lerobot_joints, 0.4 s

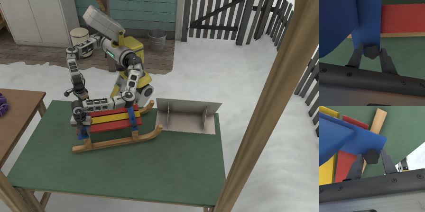R joints 93 -15 -93 59 -86 88 66, 434 142 167, 0 0 -100, 13 -99 0, 41. L joints 77 47 -65 68 75 -101 66, 540 361 164, 0 0 -100, -75 66 0, 38. Torso joints 333. Base. Camera 824 1370 1318, -47 -55 -69, -77 64 2
{"right_j1.pos": 93.3, "right_j2.pos": -14.6, "right_j3.pos": -92.9, "right_j4.pos": 59.0, "right_j5.pos": -85.6, "right_j6.pos": 88.5, "right_j7.pos": 66.1, "right_grip.pos": 37, "left_j1.pos": 76.6, "left_j2.pos": 46.9, "left_j3.pos": -64.5, "left_j4.pos": 67.6, "left_j5.pos": 75.4, "left_j6.pos": -100.6, "left_j7.pos": 66.3, "left_grip.pos": 35, "t1.pos": 332.6, "forward.pos": 0.0, "left.pos": 0.0, "turn_left.pos": 0.0}

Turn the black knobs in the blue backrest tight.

{"right_j1.pos": 92.9, "right_j2.pos": -14.8, "right_j3.pos": -92.2, "right_j4.pos": 58.8, "right_j5.pos": -86.4, "right_j6.pos": 89.2, "right_j7.pos": 14.5, "right_grip.pos": 37, "left_j1.pos": 76.2, "left_j2.pos": 46.9, "left_j3.pos": -63.7, "left_j4.pos": 67.8, "left_j5.pos": 74.8, "left_j6.pos": -101.0, "left_j7.pos": 94.9, "left_grip.pos": 44, "t1.pos": 332.2, "forward.pos": 0.0, "left.pos": 0.0, "turn_left.pos": 0.0}
